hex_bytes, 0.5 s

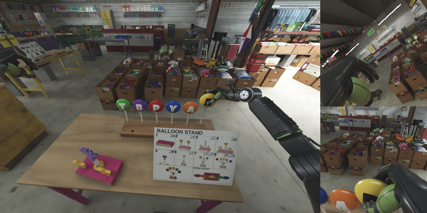R 297 393 559, -55 79 26, 22 -16 96, 40, tips 15 17 125, 21 72 125, 4 72 125, -13 71 122, -27 90 109. L -543 178 453, -9 77 63, 10 64 -76, 22, tips 16 -28 125, 24 -65 126, 6 -66 125, -10 -40 66, -21 -39 60. Base. Camera 698, 0 63 78, 100 0 0

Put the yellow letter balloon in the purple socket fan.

D5761772B7457CB8EDBE68008008008008008008008008008008008008008008007FA801804800800800C4B800800800800800800800800800800800800800800800800800800
